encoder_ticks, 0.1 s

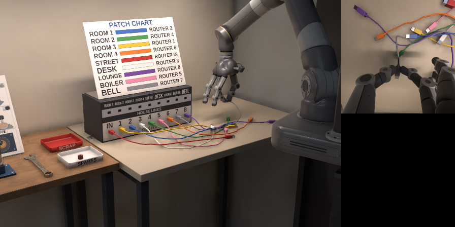R joints 42 34 22 94 -33 67 -106, 570 -251 102, -5 1 -100, 30 96 -1, 8, tips 0 -17 175, 30 95 176, 0 14 177, -30 96 176. Torso joints 772. Base. Camera -402 1374 604, 59 -75 -29, -78 -62 0
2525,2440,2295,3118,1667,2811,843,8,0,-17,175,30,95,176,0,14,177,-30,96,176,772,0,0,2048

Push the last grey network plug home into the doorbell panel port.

2498,2387,2313,3192,1682,2767,891,0,0,7,163,30,95,176,0,-23,157,-30,95,176,772,0,0,2048
